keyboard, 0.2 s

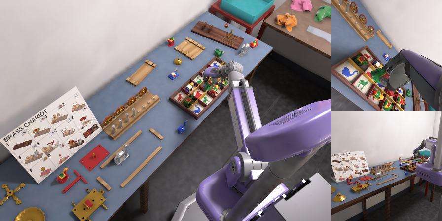R 302 1209 1043, 8 99 14, -82 -1 57, 18, tips 16 29 122, 24 63 123, 6 62 123, -8 30 73, -16 29 64. Base. Camera 1405, 4 82 57, 100 -5 0

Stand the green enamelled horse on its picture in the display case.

> d9 f17 w5 e3 x15
